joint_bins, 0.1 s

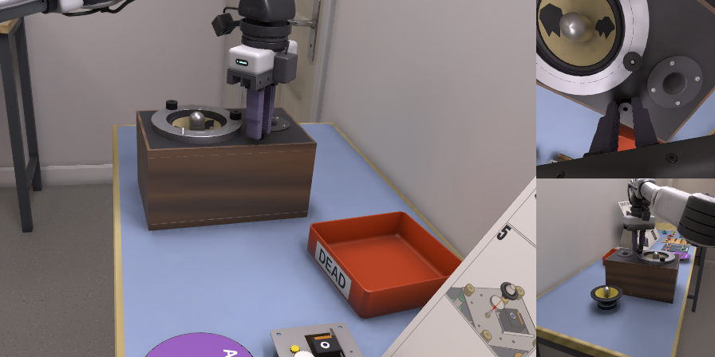R joints -22 99 80 94 80 99 -13, 717 -229 144, 1 0 -100, 87 49 1, 17. Torso joints 597. Base. Camera 323 -873 433, 49 75 -44, 86 -51 8

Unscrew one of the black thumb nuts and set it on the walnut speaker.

128 128 128 127 128 128 129 66 128 128 128 128
